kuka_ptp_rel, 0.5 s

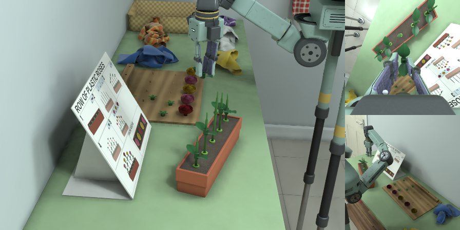R joints 3 120 -79 83 -61 104 142, 589 359 286, 0 -1 -100, 82 57 -1, 21. Torso joints 609. Base. Camera 603 1711 806, 5 -89 -44, -100 -7 3

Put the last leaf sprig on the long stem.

PTP_REL {A1 -11.40, A2 -0.54, A3 -4.47, A4 -6.48, A5 -1.38, A6 -0.85, A7 0.39}
GRIP(14.8)
